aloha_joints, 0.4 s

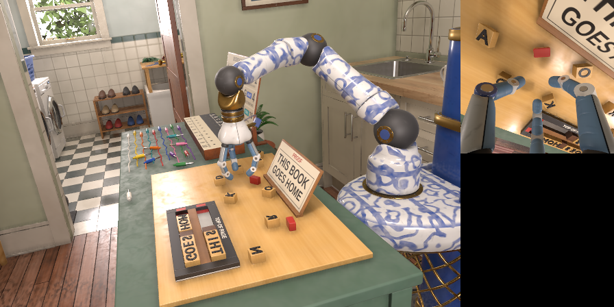R joints 65 51 87 103 -53 81 -59, 469 -76 71, 1 -3 -100, -3 100 -3, 45, tips 0 -31 146, 26 15 147, -27 16 147. Torso joints 414. Base. Camera 645 862 480, -16 -92 -35, -97 21 -11
[1.127, 0.886, 1.512, 1.790, -0.921, 1.414, -1.023, 0.32, 0.000, -0.031, 0.146, 0.026, 0.015, 0.147, -0.027, 0.016, 0.147, 0.414, 0.000, 0.000, 0.000]

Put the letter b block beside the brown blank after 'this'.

[1.486, 0.904, 1.613, 1.902, -0.956, 1.441, -1.241, 0.32, 0.000, -0.031, 0.146, 0.026, 0.015, 0.147, -0.027, 0.015, 0.147, 0.413, 0.000, 0.000, 0.000]
